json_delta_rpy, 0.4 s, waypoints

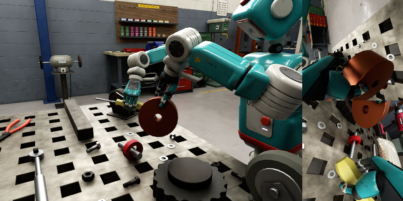R 398 -254 98, 0 -18 -98, 57 81 -14, 20, tips 9 15 82, 14 46 82, 3 44 83, -8 44 80, -18 45 72. L 402 -64 163, 43 -12 -89, 63 75 21, 38, tips 11 -9 82, 14 -58 84, 3 -56 83, -8 -56 80, -18 -58 72. Camera 669 370 315, -46 -85 -27, -88 47 1

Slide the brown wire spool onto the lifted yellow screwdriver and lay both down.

{"right": {"position": {"x": -21.8, "y": 3.7, "z": 7.2}, "rotation": {"roll": -3.9, "pitch": 0.3, "yaw": 16.6}, "grip": 0.08, "thumb": {"thumb_x": -1.7, "thumb_y": 16.3, "thumb_z": -4.3}, "index": {"index_x": -0.2, "index_y": -8.5, "index_z": -2.0}, "middle": {"middle_x": 0.3, "middle_y": -3.8, "middle_z": -1.3}, "ring": {"ring_x": 0.5, "ring_y": -2.8, "ring_z": -0.7}, "little": {"little_x": 1.4, "little_y": -2.7, "little_z": -0.3}}, "left": {"position": {"x": 0.8, "y": 3.2, "z": 2.6}, "rotation": {"roll": -0.1, "pitch": 0.1, "yaw": -0.5}, "grip": 0.37, "thumb": {"thumb_x": -0.6, "thumb_y": -33.0, "thumb_z": -12.1}, "index": {"index_x": 0.0, "index_y": 13.1, "index_z": -1.1}, "middle": {"middle_x": 0.2, "middle_y": 16.9, "middle_z": -5.6}, "ring": {"ring_x": 0.3, "ring_y": 6.7, "ring_z": -0.8}, "little": {"little_x": 0.0, "little_y": 0.0, "little_z": 0.3}}}
